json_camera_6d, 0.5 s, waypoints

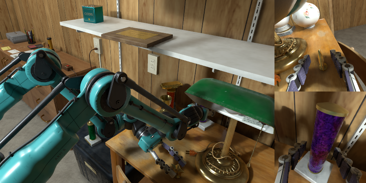R 329 83 1004, 51 -5 86, 83 27 -48, 73. L 143 278 758, 68 63 -39, -69 35 -63, 54. Camera 658, 0 -87 -49
{"right": {"position": [0.329, 0.083, 1.004], "rotation": [0.208, -0.961, -0.184, 0.833, 0.273, -0.482], "gripper": 0.073}, "left": {"position": [0.143, 0.278, 0.758], "rotation": [0.257, -0.695, -0.671, -0.690, 0.354, -0.631], "gripper": 0.054}}

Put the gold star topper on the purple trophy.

{"right": {"position": [0.329, 0.083, 1.003], "rotation": [0.202, -0.962, -0.185, 0.833, 0.268, -0.485], "gripper": 0.028}, "left": {"position": [0.144, 0.278, 0.758], "rotation": [0.257, -0.695, -0.671, -0.690, 0.354, -0.631], "gripper": 0.001}}
